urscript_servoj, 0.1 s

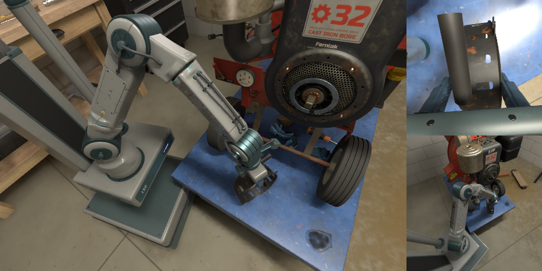R joints -32 36 -34 109 41 39 106, 565 79 150, 12 11 -99, 73 -68 1, 68. Torso joints 133. Base. Camera 580 -220 775, -31 54 -78, 94 32 -15
servoj([-0.5668, 0.6273, -0.5879, 1.9064, 0.7164, 0.6877, 1.8506])
rq_move(98)
set_torso([0.133])
set_base([0.000, 0.000, 0.0000])

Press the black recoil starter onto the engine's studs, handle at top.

servoj([-0.5850, 0.6298, -0.5999, 1.9061, 0.7042, 0.6721, 1.8616])
rq_move(121)
set_base([0.000, 0.000, -0.0003])
